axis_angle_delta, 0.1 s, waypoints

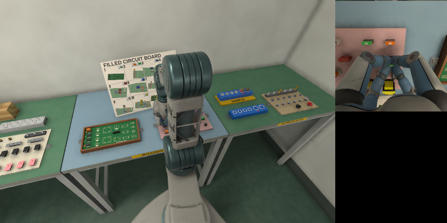R 447 -197 810, 0 0 -100, 92 38 0, 6, tips 0 -12 155, 12 0 156, 0 13 155, -12 0 156. Base. Head -37 45. Camera 5 114 1436, 56 -42 -71, -60 -80 0

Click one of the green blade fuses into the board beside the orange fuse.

position: 2.8 5.4 4.0; rotation: -0.28 0.96 -0.01 0.2; gripper: 0.0; thumb: 0.0 1.7 -1.0; index: -2.8 0.0 -1.9; middle: 0.0 -2.7 -1.8; ring: 2.9 0.0 -2.1
base: 0.0 0.0 0.0
head: 0.1 0.0
